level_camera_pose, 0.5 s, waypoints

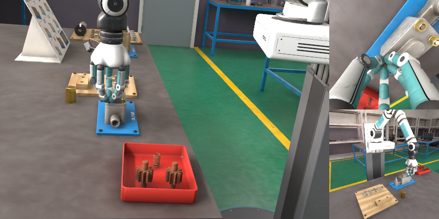R -121 351 1011, 0 100 0, 99 0 -13, 10, tips 0 -12 148, 13 -4 147, 8 11 147, -7 11 147, -12 -4 147. Camera 441, 3 35 94, 100 -9 0
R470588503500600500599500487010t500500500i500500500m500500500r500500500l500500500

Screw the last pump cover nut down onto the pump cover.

R470588503500600500570500429015t500525483i469512475m479472473r518473475l531509475
